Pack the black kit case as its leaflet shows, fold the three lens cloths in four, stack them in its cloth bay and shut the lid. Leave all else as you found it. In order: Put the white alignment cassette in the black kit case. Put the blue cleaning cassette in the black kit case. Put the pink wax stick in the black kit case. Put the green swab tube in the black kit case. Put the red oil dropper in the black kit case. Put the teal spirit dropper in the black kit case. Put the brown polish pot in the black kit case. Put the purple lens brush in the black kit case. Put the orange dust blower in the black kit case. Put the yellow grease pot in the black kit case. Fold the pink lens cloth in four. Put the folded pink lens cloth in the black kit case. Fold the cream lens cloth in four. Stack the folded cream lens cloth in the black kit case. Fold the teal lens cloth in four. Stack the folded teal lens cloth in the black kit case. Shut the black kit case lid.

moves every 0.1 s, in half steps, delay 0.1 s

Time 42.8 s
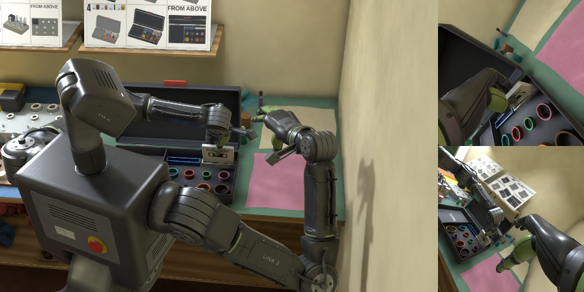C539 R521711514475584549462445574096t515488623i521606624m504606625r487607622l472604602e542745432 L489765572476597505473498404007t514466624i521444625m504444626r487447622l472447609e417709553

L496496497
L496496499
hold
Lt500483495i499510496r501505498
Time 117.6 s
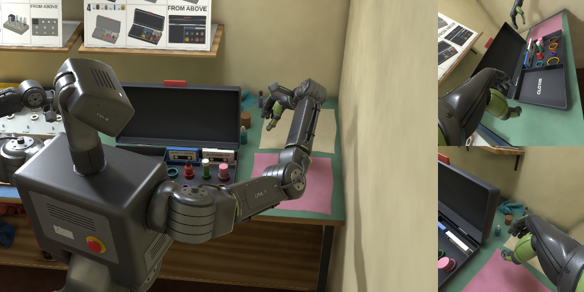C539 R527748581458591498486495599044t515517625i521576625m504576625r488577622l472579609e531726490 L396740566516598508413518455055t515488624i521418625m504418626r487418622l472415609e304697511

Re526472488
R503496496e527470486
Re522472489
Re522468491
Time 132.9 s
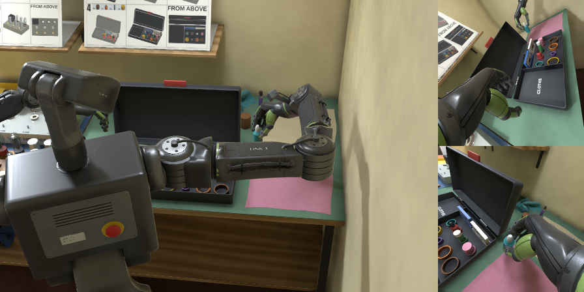C539 R519751570456588484467500594022t515529624i521566625m504565625r488560622l472562609e546700483 L395740566516599508413517454055t515488624i521418625m504418626r487418622l472415609e307702506

R429484460500492502500
R420492479500494502500
R412496492t502515496i500490497
R407498499500498500500t501512497i500491498m500495498
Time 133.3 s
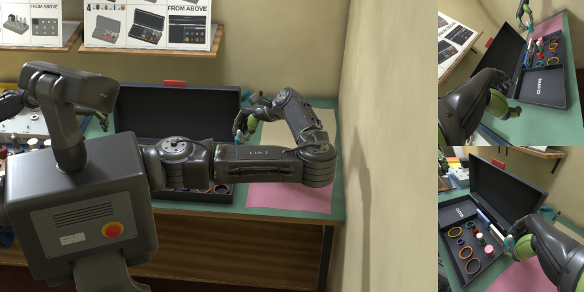C539 R504749563456588482462500592022t515529624i521566625m504565625r488560622l472562609e546699476 L395740566516599508413517454055t515488624i521418625m504418626r487418622l472415609e307702506

R407498501500498500500
R407498501500498500500
R407498501500498500500e499502542
R409498502
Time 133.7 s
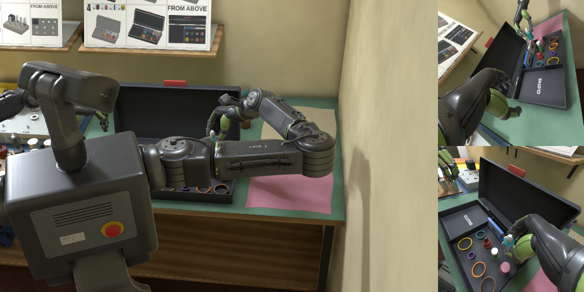C539 R484749564457588481460500592022t515528624i521566626m504565625r488560622l472562609e546697482 L395740566515599508413517454055t515488624i521418625m504418626r487418622l472415609e307702506

R411500502
R417502499500502500500
R424504496500506500500
R434506496500510500500
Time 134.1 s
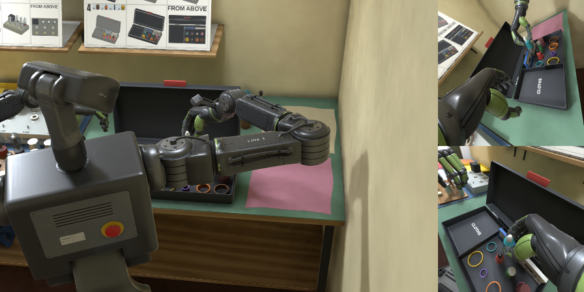C539 R465750565457588481461500592022t515528624i521566626m504565625r488560622l472562609e545698493 L395740566515599507413517454055t515488624i521418625m504418626r487418622l472415609e307702506

R442508493500512500500
R453514491502516500500
R463520490502518502500
R478528488502522502500
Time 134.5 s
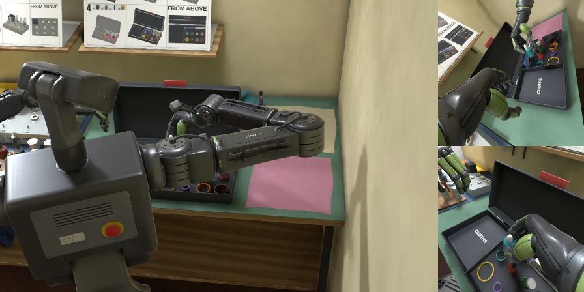C539 R454753564455588486470500595022t515528624i521566626m504565625r488560622l472562609e544699501 L395740566515599508413517454055t515488624i521418625m504418626r487418622l472415609e307702506

R490536488502524500500
R496538487502524500500
R498536488502524500500
R500530488502520502500t502513497
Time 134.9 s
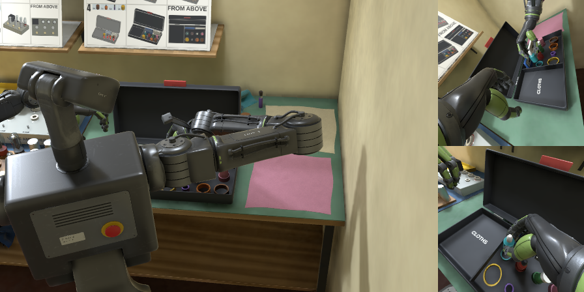C539 R452761562453588495486499599022t515528624i521565626m504565625r488560622l472562609e543700504 L395740566515599508413517454055t515488624i521418625m504418626r487418622l472415609e307702506

R502524490502516502500
R501516492502512500500
R501508494
R501502496500502500500
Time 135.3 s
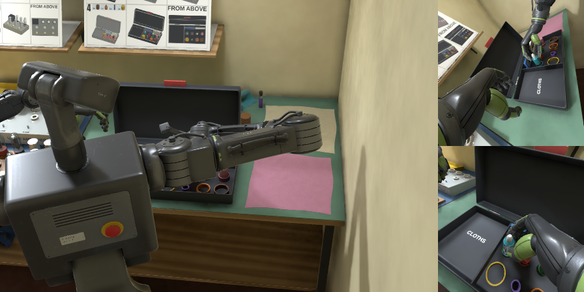C539 R452766560452588501497497600022t515528624i521566626m504565625r488560622l472562609e542701505 L395740566516599508413517454055t515488624i521418625m504418626r487418622l472415609e307702506

R498498498500502500500
hold
hold
R500498498
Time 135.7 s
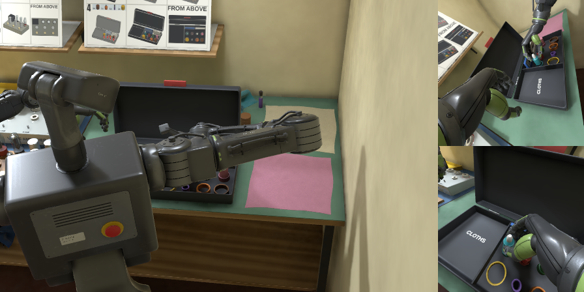C539 R452766560452588501498498600022t515528624i521566626m504565625r488560622l472562609e542701505 L395740566516599508413517454055t515488624i521418625m504418626r487418622l472415609e307702506

R503500494504504501500
R506502491508506501500
R504502490506506503500
R501502494
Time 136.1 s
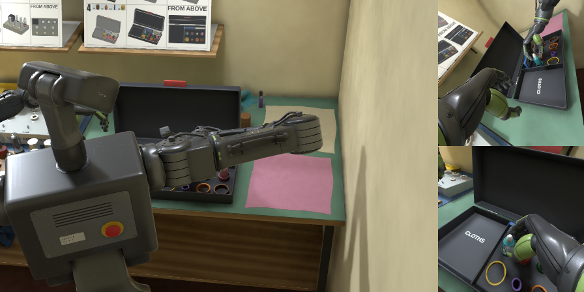C539 R453766560451587505501494600022t515528624i521566626m504565625r488560622l472562609e543701505 L395740566516599507413517454055t515488624i521418625m504418626r487418622l472415609e307702506

R498502498500500500500
R498504500
R498506500
R498508498
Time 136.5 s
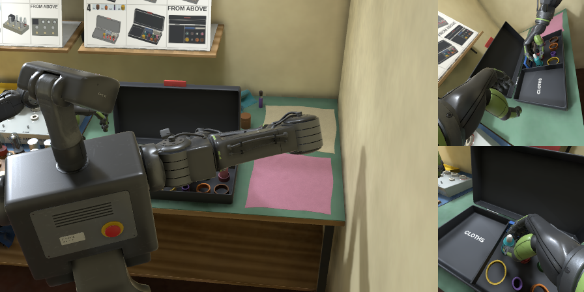C539 R453768559451587506502494600022t515528624i521566626m504565625r488560622l472562609e543701505 L395740566516599508413517454055t515488624i521418625m504418626r487418622l472415609e307702506

R498508498
R500508498
R500508498
R499508496
